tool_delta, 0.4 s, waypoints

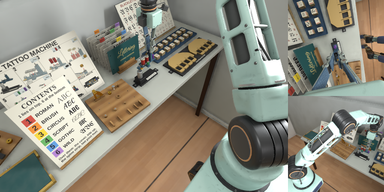R 1 508 738, 0 100 0, 72 0 -69, 14. Base. Camera 682, -4 76 65, 100 5 0

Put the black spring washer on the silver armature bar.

R500500501500500500510 B500500500
